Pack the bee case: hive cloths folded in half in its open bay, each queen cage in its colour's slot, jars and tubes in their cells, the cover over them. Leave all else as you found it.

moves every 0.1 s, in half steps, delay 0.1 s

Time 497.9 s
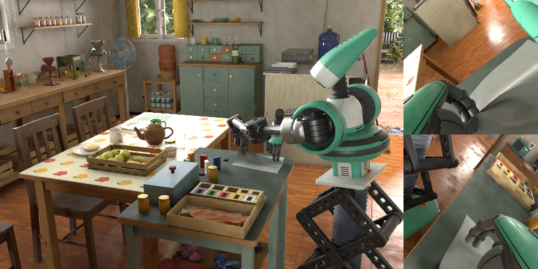C517 R593689757500600500465500406051t515514624i524580626m506580625r490540566l479539560e679623773 L550686774500600500465500406000t518453621i524438625m506439625r490457556l478458551e557626672

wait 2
R500502500
R499504503t500498500i500502500m500502500
R499506503t500496500i500505500m500505500
R500506504t500498500i500502500m500502500
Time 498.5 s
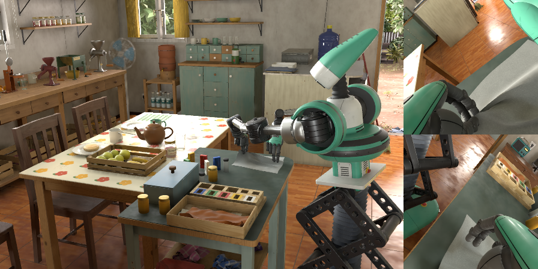C517 R593690757500600500465500406054t515512624i524581626m506581625r490540566l479539560e679624773 L550686774500600500465500406000t518453621i524438625m506439625r490457556l478458551e557626672

R500506504t500495500i500505500m500505500
R500506504t500498500i500502500m500502500
R497508504t500494500i500506500m500506500 L500498500
R497508504t500498500i500502500m500502500
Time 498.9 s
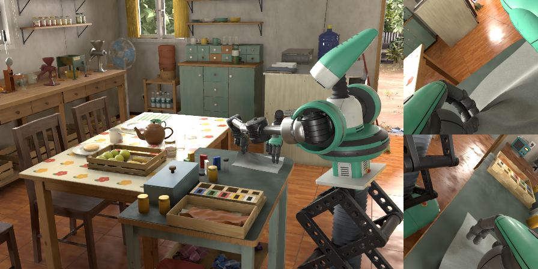C517 R593691758500600500465500406062t515508624i524586626m506586625r490540566l479539560e678624773 L550686774500600500465500406000t518453621i524438625m506439625r490457556l478458551e557626672

R499506503t500494500i500506500m500506500
R499504503i500504500m500504500
hold
hold
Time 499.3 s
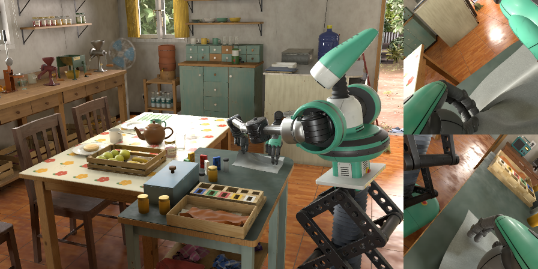C517 R592692759500600500465500406074t515503624i524591626m506591625r490540566l479539560e678625773 L550686774500600500465500406000t518453621i524438625m506439625r490457556l478458551e557626672

hold
R502512499
R502524499
R500524500
R500516500
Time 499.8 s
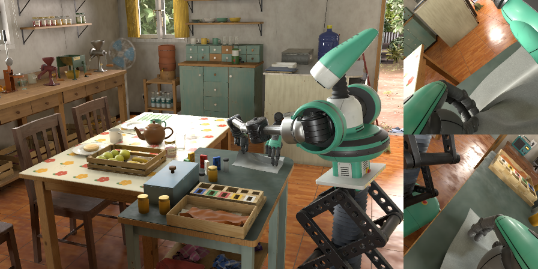C517 R593696759500600500465500406075t515502624i524592626m506592625r490540566l479539560e677626773 L550686774500600500465500406000t518453621i524438625m506439625r490457556l478458551e557626672

hold
L500500500
hold
Rt500505500i500496500m500495500
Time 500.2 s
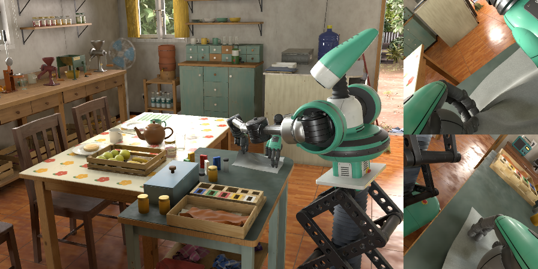C517 R593696759499600500465499406075t515502624i524592626m507592625r490540566l479539560e677626773 L550686774500600500465500406000t518453621i524438625m506439625r490457556l478458551e558626672

R500504500
hold
Rt500506500i500496500m500495500
Ri500496500m500495500
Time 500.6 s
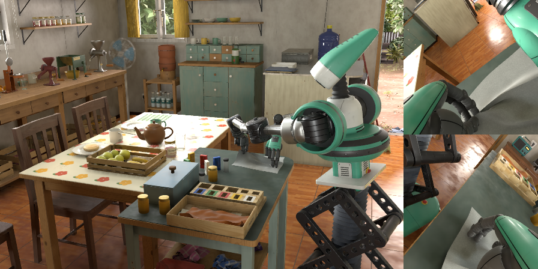C517 R592696759499600500465499406068t515506624i524588625m507588625r490540566l479539560e677626773 L550686774500600500465500406000t518453621i524438625m506439625r490457556l478458551e558626672

Rt500506500i500495500
Rt500506500i500495500m500495500
Ri500495500
Rt500505500i500495500m500495500
Rt500505500i500495500m500495500
Rt500506500i500495500
Ri500495500m500495500
Ri500495500
Rt500505500i499495500m500495500
Ri499495500m499495500
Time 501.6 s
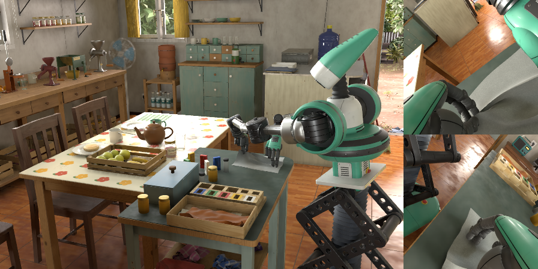C517 R592696759499600500465499406057t515511624i524583625m507583625r490540566l479539560e677626773 L550686774500600500465500406000t518453621i524438625m506439625r490457556l478458551e558626672

Rt500505500
Ri500495500m500495500
Rm500495500
Rt501505500i500495500m500495500
Rt501500500i500495500m500495500
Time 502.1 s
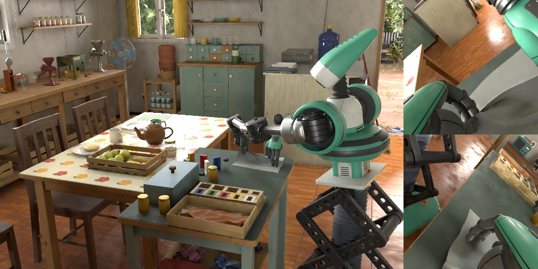C517 R592696759499600500465499406051t515513624i524581626m506578625r490540566l479539560e677626773 L550686774500600500465500406000t518453621i524438625m506439625r490457556l478458551e558626672

Rm500495500
Rm500495500
Rm500495500
Ri500495500m500495500
Ri500495500m500494500
Ri500495500
